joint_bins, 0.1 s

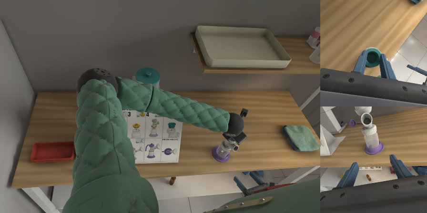R joints -54 44 -15 125 -79 -39 -70, 296 -370 83, 93 -5 -37, -5 -100 1, 76. L joints 73 -2 -114 104 40 -49 -130, 458 -374 188, 13 -53 -84, -97 -24 0, 30. Torso joints 909. Base. Camera 117 240 1014, 55 -33 -77, -37 -92 12

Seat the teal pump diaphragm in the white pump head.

133 127 123 129 131 130 120 83 129 131 131 133 131 124 128 70 128 128 128 128
